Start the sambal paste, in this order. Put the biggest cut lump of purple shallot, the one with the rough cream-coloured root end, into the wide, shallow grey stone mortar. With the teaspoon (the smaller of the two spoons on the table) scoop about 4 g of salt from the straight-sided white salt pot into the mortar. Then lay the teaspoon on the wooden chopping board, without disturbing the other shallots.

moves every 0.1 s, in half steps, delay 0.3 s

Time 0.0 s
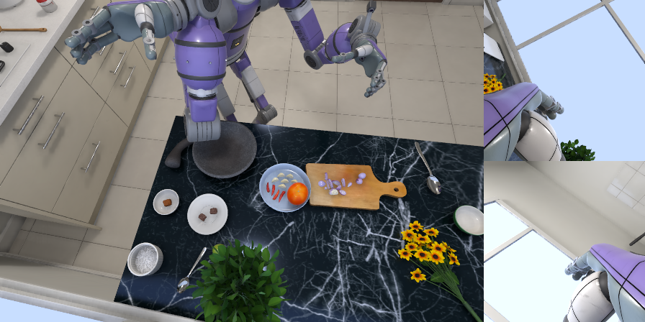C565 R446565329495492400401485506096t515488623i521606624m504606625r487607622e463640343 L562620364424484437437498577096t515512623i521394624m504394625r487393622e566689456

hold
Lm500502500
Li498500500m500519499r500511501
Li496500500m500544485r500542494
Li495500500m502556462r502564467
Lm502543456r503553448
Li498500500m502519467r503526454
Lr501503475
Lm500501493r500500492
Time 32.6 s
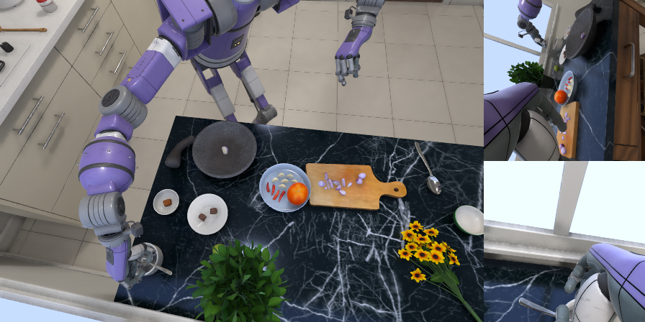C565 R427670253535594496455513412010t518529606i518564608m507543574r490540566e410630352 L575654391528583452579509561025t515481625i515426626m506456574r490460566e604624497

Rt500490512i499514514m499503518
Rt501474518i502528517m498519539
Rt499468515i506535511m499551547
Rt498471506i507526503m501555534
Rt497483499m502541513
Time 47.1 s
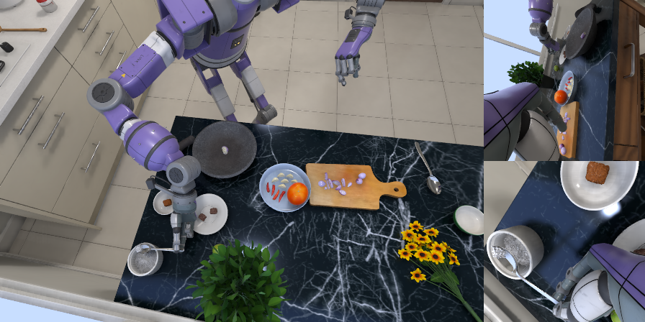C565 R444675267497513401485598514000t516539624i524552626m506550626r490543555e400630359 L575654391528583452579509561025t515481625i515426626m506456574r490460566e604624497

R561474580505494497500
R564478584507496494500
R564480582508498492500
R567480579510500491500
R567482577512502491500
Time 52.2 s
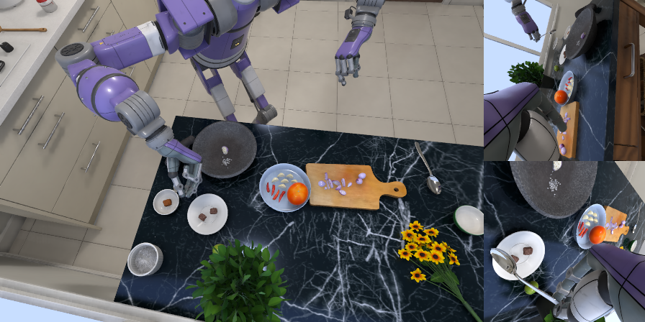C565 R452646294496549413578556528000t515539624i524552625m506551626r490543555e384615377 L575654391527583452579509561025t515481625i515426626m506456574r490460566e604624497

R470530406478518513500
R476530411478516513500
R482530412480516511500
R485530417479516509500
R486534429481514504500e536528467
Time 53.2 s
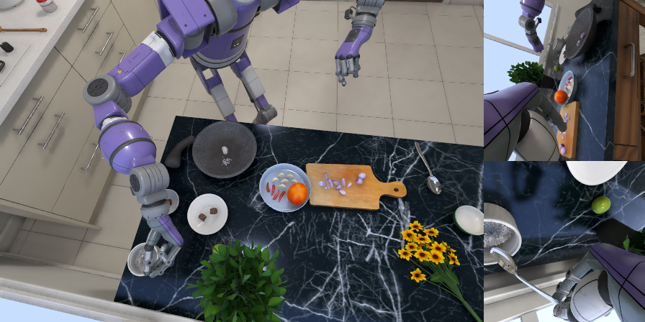C565 R434657250462512408567572482000t515539624i524552625m506551626r490543555e399629359 L575654391528583452579509561025t515481625i515426626m506456574r490460566e604624497

R498508500
hold
R500500502
hold
hold
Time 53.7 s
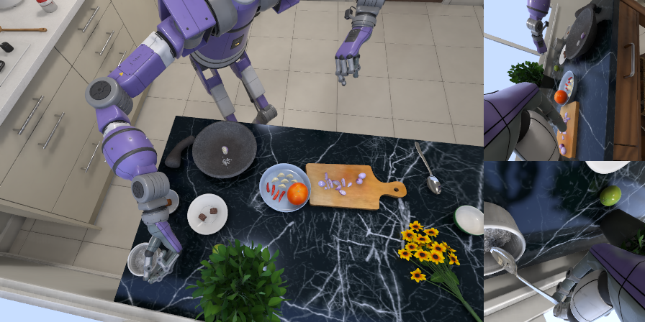C565 R432663248462508408573564476000t515539624i524552625m506551626r490543555e398630360 L575654391528583452579509561025t515481625i515426626m506456574r490460566e604624497

R502504500498500498500
R502508498t499511496i499495498m499494496
R500514500498498498500
R497520503498496500500
R491522512501494506500
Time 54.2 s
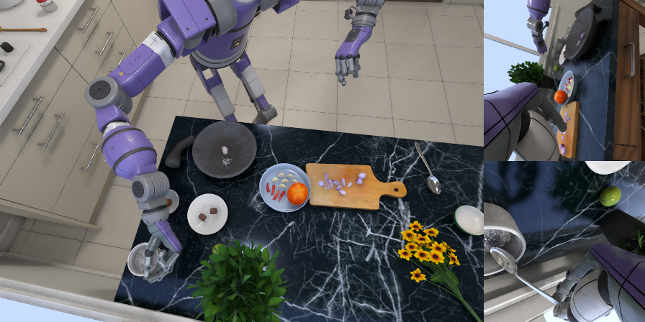C565 R432663248462508408573563475000t515539624i524552625m506551626r490543555e398630360 L575654391527583452579509561025t515481625i515426626m506456574r490460566e604624497

R486518518505490513500
R483514522508488517500
R485514524511488520500
R488516517511490522500
R496516509509490523500
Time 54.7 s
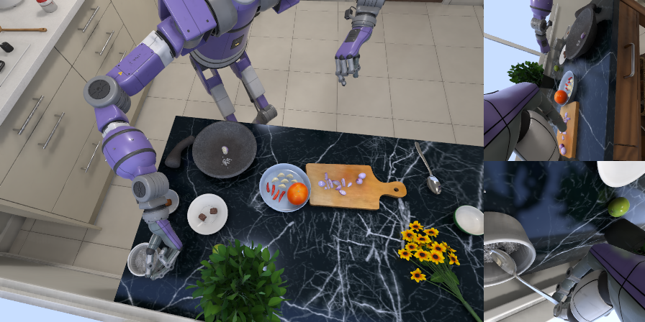C565 R431668250466507406572567479000t515539624i524552625m505551625r490543555e396630362 L575654391527583452579509561025t515481625i515426626m506456574r490460566e604624497

R503518503509492523500
R506518501509496523500
R510518500509496523500
R512516499507496523500
R512516499507496523500
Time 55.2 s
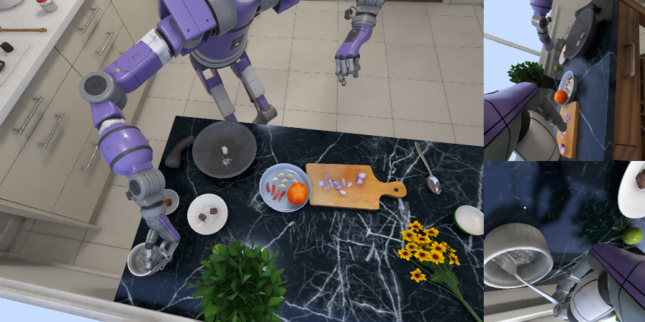C565 R429671254473509404560579491000t515539624i524552625m505551625r490543555e395628363 L575654391528583452579509561025t515481625i515426626m506456574r490460566e604624497

R513518501508496525500
R515518503508492527500
R514516507509490529500
R515512511507486531500
R513512513508484533500
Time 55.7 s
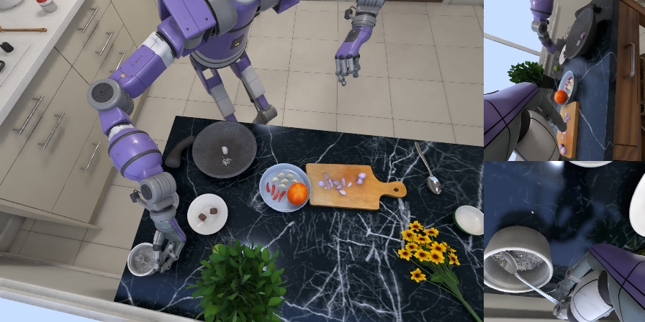C565 R432677254475511404540592500000t515539624i524552625m505551625r490543555e399632360 L575654391528583452579509561025t515481625i515426626m506456574r490460566e604624497

R511508514508484533500m500495498
R510504516505482532500
R512494518504482528500
R512488516503484524500
R511486512502486516500
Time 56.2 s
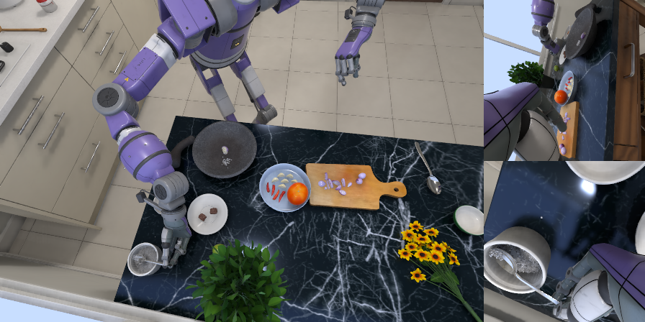C565 R436680256484512402511599511000t515539624i524552625m506551625r490543555e402633358 L575654391528583452579509561025t515481625i515426626m506456574r490460566e604624497

R508490506500492508500
R503494503501496504500
R502498502
hold
hold
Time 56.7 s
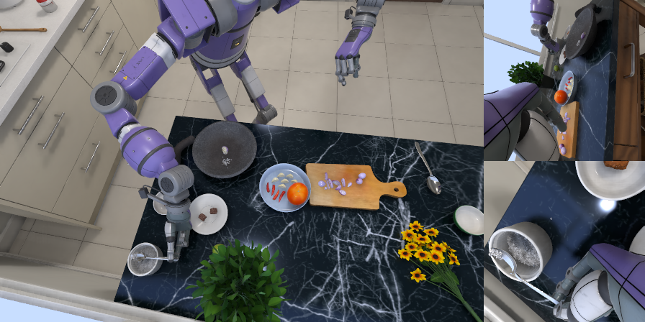C565 R439678260495513401492599513000t515539624i524552625m506551626r490543555e401632358 L575654391528583452579509561025t515481625i515426626m506456574r490460566e604624497

hold
R500500502
R508496508499498504500
R515492519499496506500
R529486536500492508500
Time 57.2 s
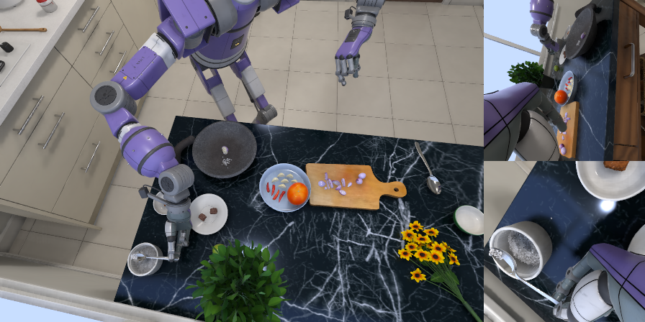C565 R440677260496513401491599513000t515539624i524552625m506551626r490543555e401632358 L575654391528583452579509561025t515481625i515426626m506456574r490460566e604624497

R543482554500490510500
R557478569502488510500
R563476576504486507500
R566476581504486501500
R566478581505488497500
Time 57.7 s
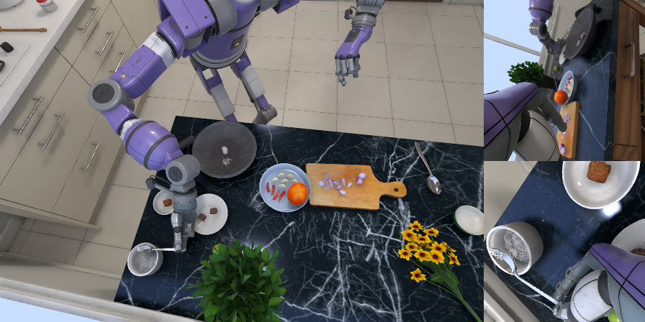C565 R446675268501513401485598512000t515539624i524552625m506551626r490543555e399631359 L575654391528583452579509561025t515481625i515426626m506456574r490460566e604624497

R568478583507490494500
R570480582508492492500
R572482582508494492500e524502480
R572482582510498491500e535510474
R572482582512500489500e546516469
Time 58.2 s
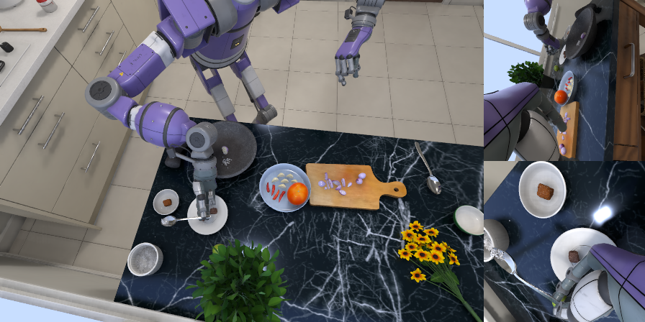C565 R463669289512517402482597515000t515539624i524552625m506551626r490543555e399630360 L575654391528583452579509561025t515481625i515426626m506456574r490460566e604624497

R573486584516504488500
R572484580517508486500
R573484578519512483500
R570486574520516481500
R562486566522516479500
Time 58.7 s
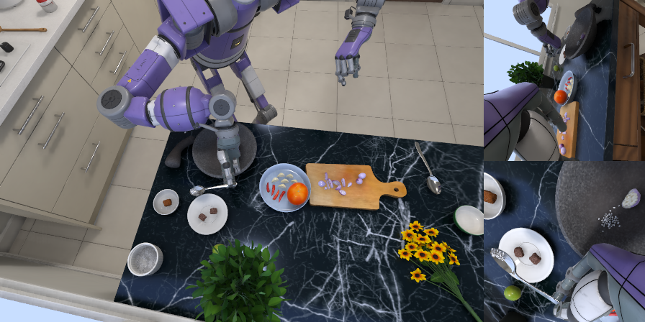C565 R482665311515525404491597524000t515539624i524552625m506551626r490543555e409633353 L575654391528583452579509561025t515481625i515426626m506456574r490460566e604624497

R552488556523516476500e553502482
R541490546523516476500e538488487
R531492536523516474500e517488494
R522494526522514472500
R509494514524512472500
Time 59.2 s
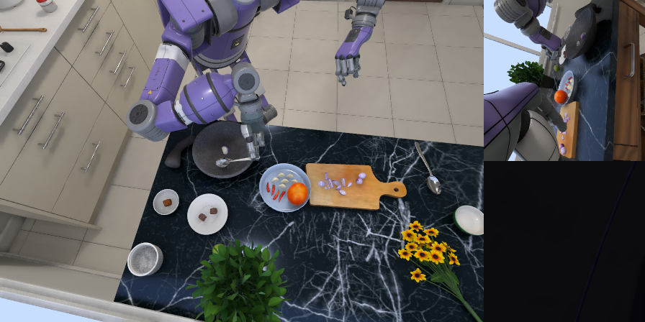C565 R498662329509541409512590542000t515539624i524552625m506551626r490543555e427638345 L575654391528583452579509561025t515481625i515426626m506456574r490460566e604624497

R497494505524508470500
R489492496523504468500
R484494493523504468500
R481496490521504468500t500511496i498494498
R481496488521504468500
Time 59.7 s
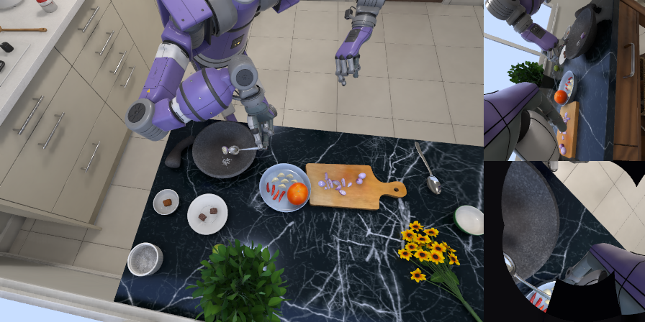C565 R503660336511557418539573556000t515539624i524552625m506551626r490543555e424636346 L575654391527583452579509561025t515481625i515426626m506456574r490460566e604624497

R481494488521502468500
R483494489521502468500
R484496491520502471500
R486496491517504476500
R490496494512502483500
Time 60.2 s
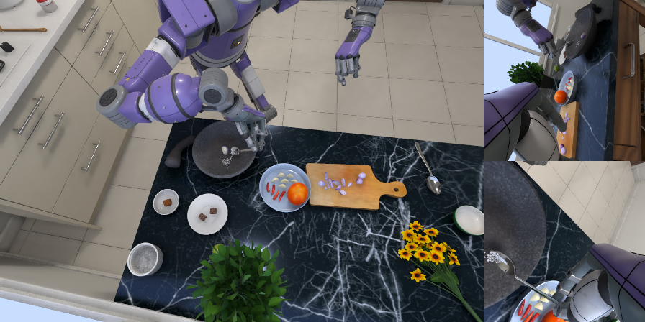C565 R499659334526567431559546567000t515539624i523552626m506551626r490543555e404632356 L575654391527583452579509561025t515481625i515426626m506456574r490460566e604624497

R495498495508500488500
hold
hold
hold
hold
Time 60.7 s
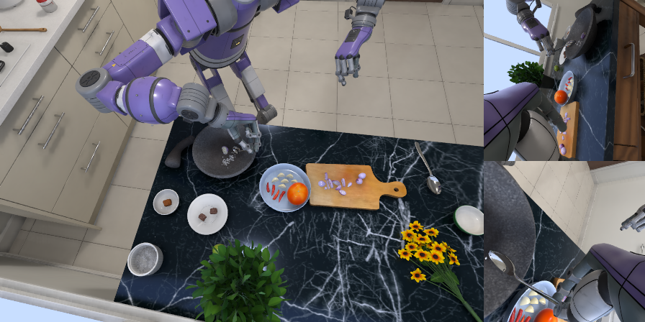C565 R497658332539569439567524570000t515539624i523552626m506551626r490543555e394625364 L575654391527583452579509561025t515481625i515426626m506456574r490460566e604624497

R498500500
hold
hold
R495496497500502500500
R488490492498504502500
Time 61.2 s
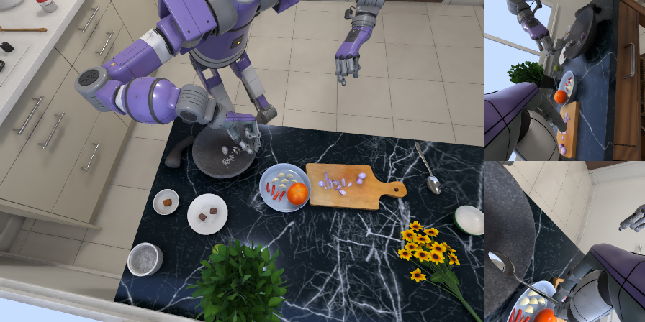C565 R496658332539569439567524570000t515539624i523552626m506551626r490543555e394625364 L575654391527583452579509561025t515481625i515426626m506456574r490460566e604624497

R472480484495506503500
R455468475489510507500
R441460464485514507500
R431460456484518510500
R423468450482520510500
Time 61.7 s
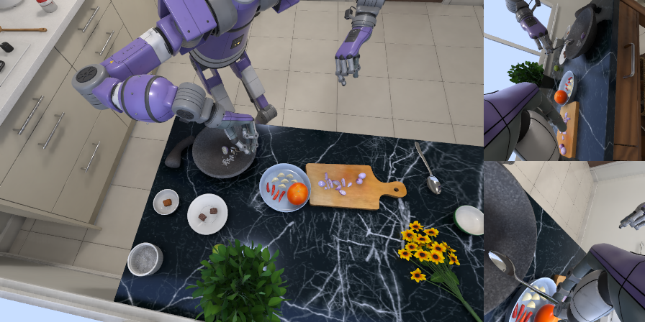C565 R493656331537569437569526568000t515539624i523552626m506551626r490543555e392622366 L575654391527583452579509561025t515481625i515426626m506456574r490460566e604624497

R419476443480520513500
R420484438480520513500
R427492433480522513500
R430500428478522513500
R436504424478522513500
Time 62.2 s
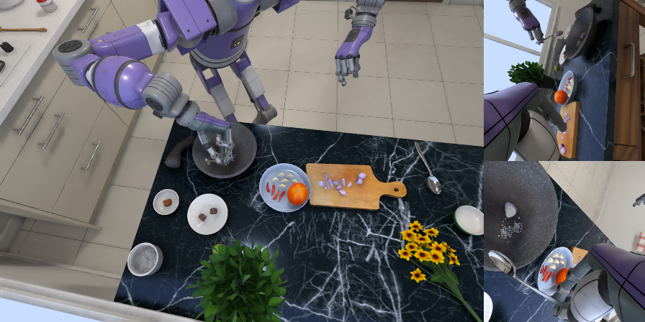C565 R476648320522561424575540553000t515539624i523552626m506551626r490543555e385611377 L575654391527583452579509561025t515481625i515426626m506456574r490460566e604624497

R439508420478522513500
R443514414478522513500
R451518411478522511500
R459522409478522511500
R464526408478522513500
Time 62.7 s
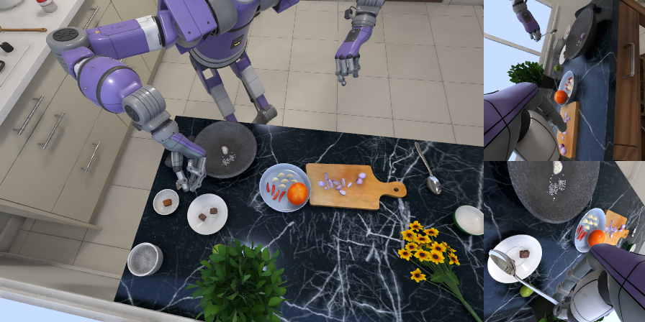C565 R455646298497545411577558527000t515539624i523552626m506551626r490543555e384607380 L575654391527583452579509561025t515481625i515426626m506456574r490460566e604624497

R471530408480522513500
R478530411480520511500
R480530414479518509500
R483530426483516506500
R484534438484514500500
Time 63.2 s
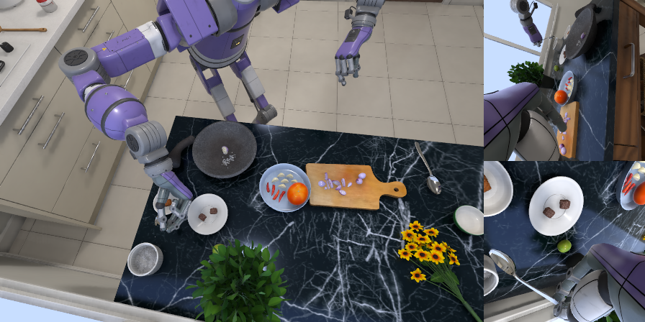C565 R442651274475527407572569500000t515539624i523552626m506551626r490543555e389617370 L575654391528583452579509561025t515481625i515426626m506456574r490460566e604624497

R485534454484510493500
R488534474485506489500
R491528490487504487500
R494518499491502490500
R497510503496500493500
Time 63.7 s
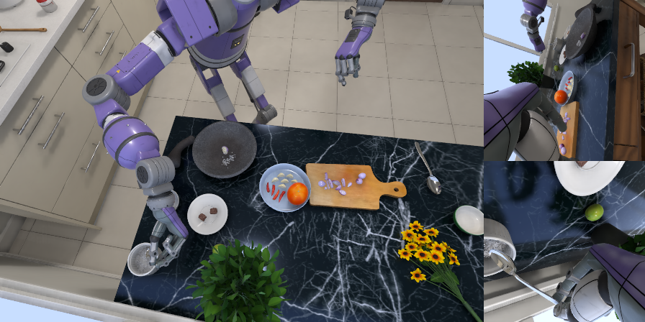C565 R436659255462512408569569480000t515539624i523552626m506551626r490543555e396630362 L575654391528583452579509561025t515481625i515426626m506456574r490460566e604624497

hold
hold
hold
R502504500498498498500
R502508500
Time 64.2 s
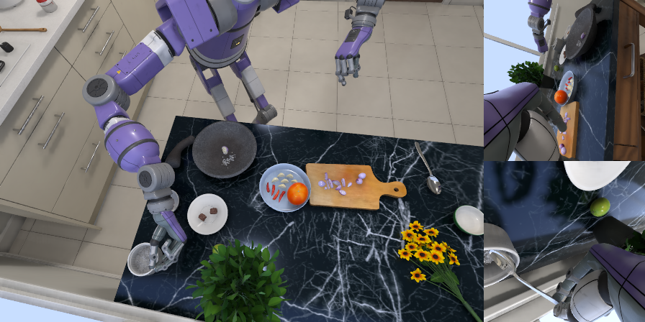C565 R435663254461509408574562474000t515539624i523552626m506551626r490543555e395631363 L575654391528583452579509561025t515481625i515426626m506456574r490460566e604624497

R500514500498498500500
R498520500500496502500
R488520503504492507500
R477518507505490513500
R474516510508488519500
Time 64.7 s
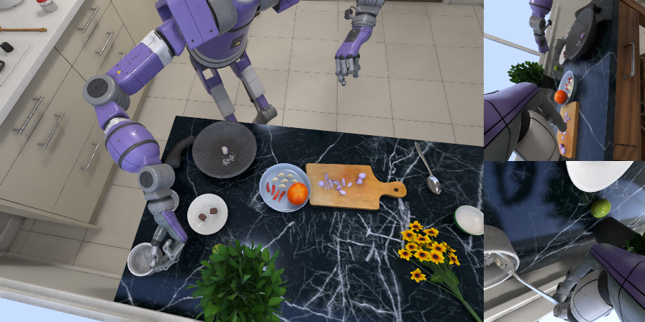C565 R435664254462508408575561474000t515539624i523552626m506551626r490543555e395631364 L575654391527583452579509561025t515481625i515426626m506456574r490460566e604624497

R477516509511488520500
R487514507509490523500
R495516507509492523500
R505516505509494521500
R509516502509496521500
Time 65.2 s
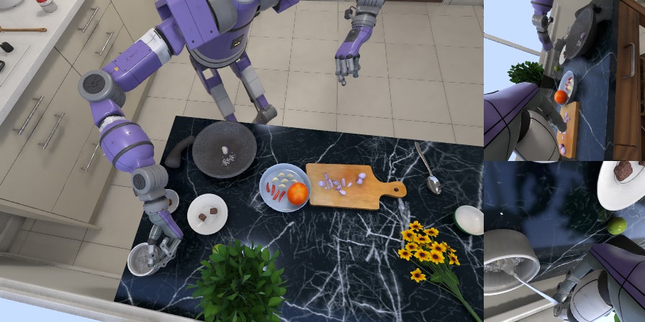C565 R431669256470509405569571485000t515539624i523552626m506551626r490543555e393628365 L575654391527583452579509561025t515481625i515426626m506456574r490460566e604624497

R510516500509496523500
R512518499507496523500
R512516499507496523500
R513516501507496523500
R513516505508492525500
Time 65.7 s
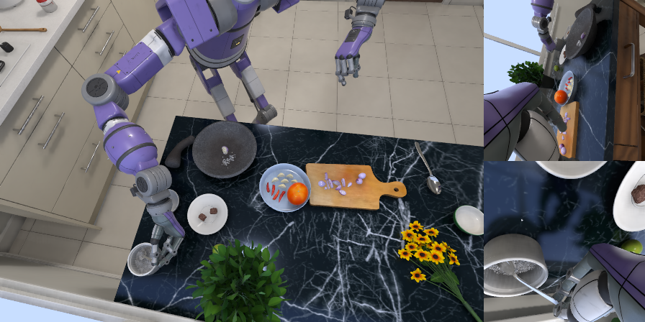C565 R431673257473511404555583494000t515539624i523552626m506551626r490543555e395631364 L575654391528583452579509561025t515481625i515426626m506456574r490460566e604624497

R514516507509488529500
R513516511507486531500
R511512512507486531500e508500492
R511508514507484531500
R511502514505482532500
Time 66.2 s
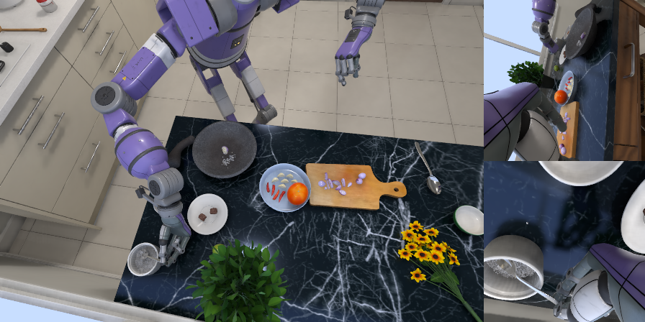C565 R435678258477512403535594503000t515539624i523552626m506551626r490543555e399636361 L575654391528583452579509561025t515481625i515426626m506456574r490460566e604624497

R511496514504482528500
R511490514503482524500
R508486508502486518500
R507488505501490512500t499511496m500494497
R504492501
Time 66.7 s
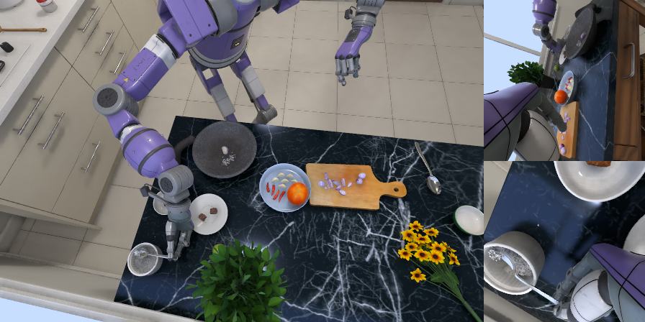C565 R439680261489513401503599513000t515539624i523552626m506551626r490543555e400636360 L575654391528583452579509561025t515481625i515426626m506456574r490460566e604624497

hold
hold
hold
hold
hold
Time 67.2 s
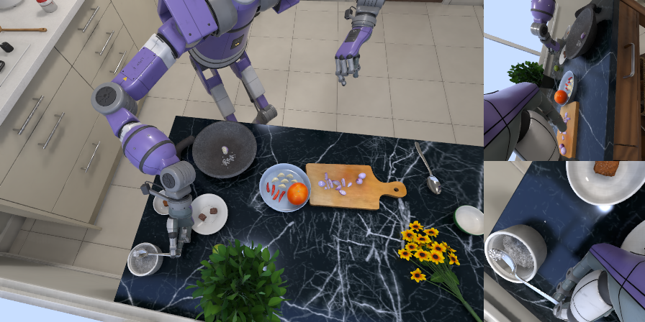C565 R440678263496513401493599513000t515539624i523552626m506551626r490543555e400635360 L575654391528583452579509561025t515481625i515426626m506456574r490460566e604624497

R500500502
R505496511499498504500
R512492524499496506500
R522486544500492510500
R533480562503488512500
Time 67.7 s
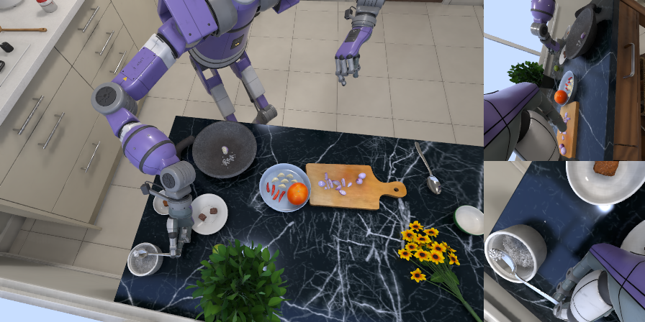C565 R441678263496513401493599513000t515539624i523552626m506551626r490543555e400635360 L575654391527583452579509561025t515481625i515426626m506456574r490460566e604624497

R541476579502486510500
R549474587503484505500
R554474592506486499500
R556474592507488494500
R558478591509492494500
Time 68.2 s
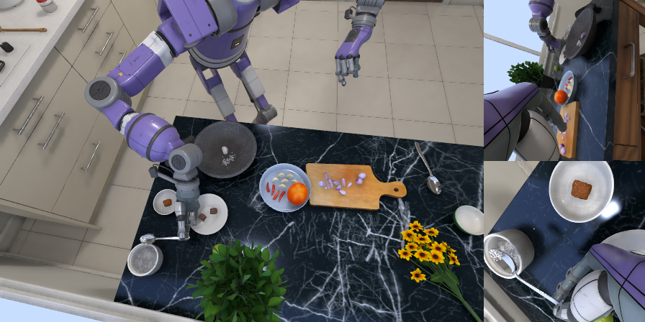C565 R448673276503514401484598513000t515539624i523552626m506551626r490543555e396631363 L575654391527583452579509561025t515481625i515426626m506456574r490460566e604624497

R560478591510494491500
R565480586514498489500
R569482585516502488500
R574482582519508485500e558544458
R575482575521514483500e573542451
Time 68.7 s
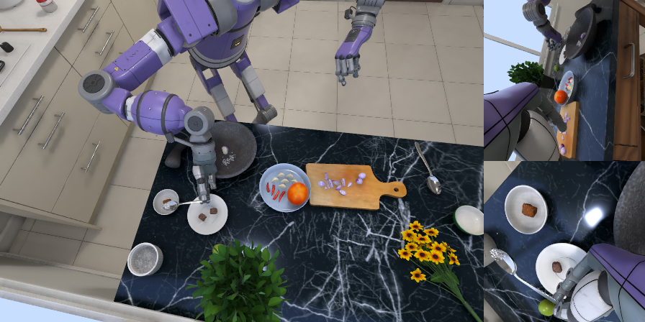C565 R463667300513520403486597518000t515539624i523552626m506551626r490543555e394628364 L575654391528583452579509561025t515481625i515426626m506456574r490460566e604624497

R571482568522518481500e583542452
R565486559524520478500
R554488549525522476500
R541490538523522476500e540498478
R531492528523518474500
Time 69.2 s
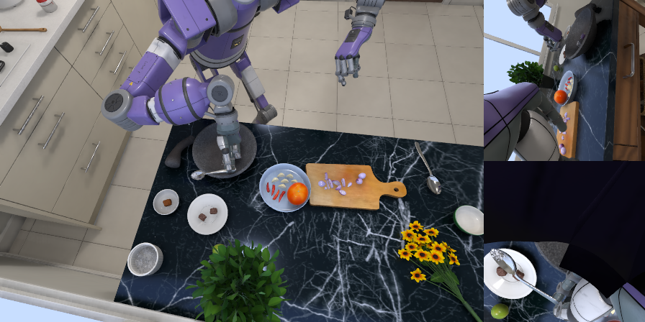C565 R481663321509534406502594534000t515539624i523552626m506551626r490543555e409638353 L575654391528583452579509561025t515481625i515426626m506456574r490460566e604624497

R521494520524516472500
R509494512524514470500
R498494500524510470500
R488494494523506468500
R483494489521504468500
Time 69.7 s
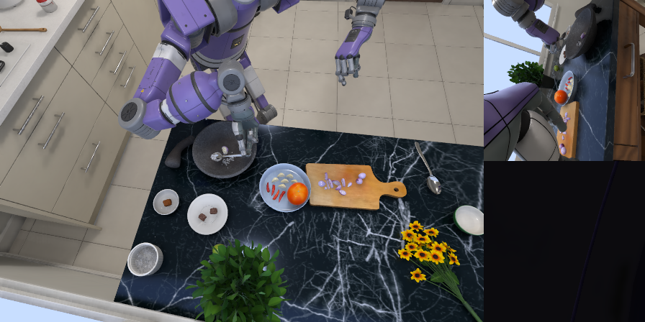C565 R491661331503553415531580551000t515539624i523552626m506551626r490543555e418640349 L575654391528583452579509561025t515481625i515426626m506456574r490460566e604624497

R481494488521504466500
R481496488521504466500
R481496488521504468500
R481496488523504468500
R483496489520504471500
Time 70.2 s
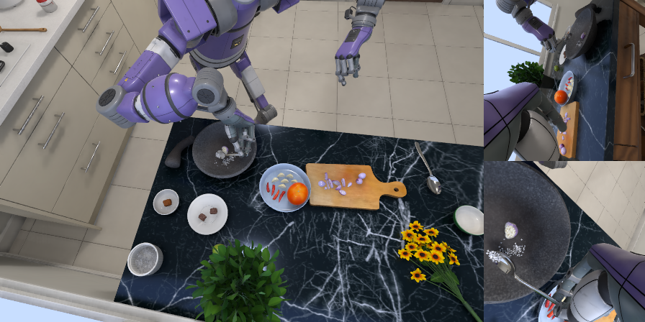C565 R489660330515567427555556562000t515539624i523552626m506551626r490543555e402633358 L575654391527583452579509561025t515481625i515426626m506456574r490460566e604624497

R485496489517504474500
R490498492512504481500
R494498493508502488500
R498500498
hold
